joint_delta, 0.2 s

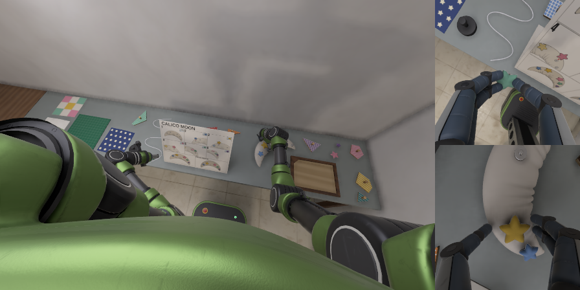R joints 0 14 65 26 -50 120, 601 -201 61, 6 -16 -99, -69 -72 7, 66, tips 0 -35 145, 12 46 146, -12 50 147. L joints 60 -15 113 45 -104 56, 329 436 172, 32 15 -93, 42 -91 0, 14, tips 0 16 145, 12 -15 146, -12 -15 146. Torso joints 761. Base. Head 11 64. Camera 94 12 985, 43 8 -90, 19 -98 0

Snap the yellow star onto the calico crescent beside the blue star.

R500500500500500500502t500499500i500496500m500504499 L500500500500500500486t500486494i500511496m500511496 B500500500
